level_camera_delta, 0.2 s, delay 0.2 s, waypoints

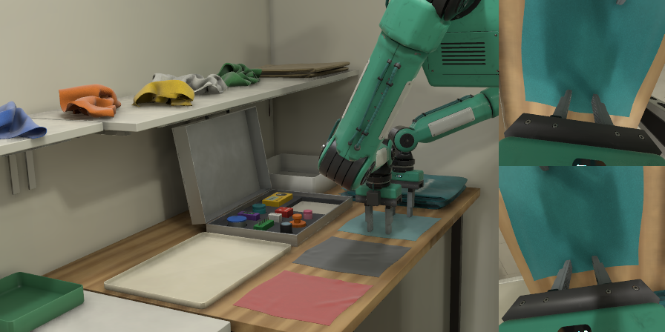R 407 571 1919, -3 100 -6, -85 1 53, 40. L 320 572 1778, 3 100 6, 86 0 -52, 40. Base. Camera 585, -1 21 98, 100 4 0

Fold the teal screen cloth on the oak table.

R500503500500500500495 L499502500500500500495 B500500500
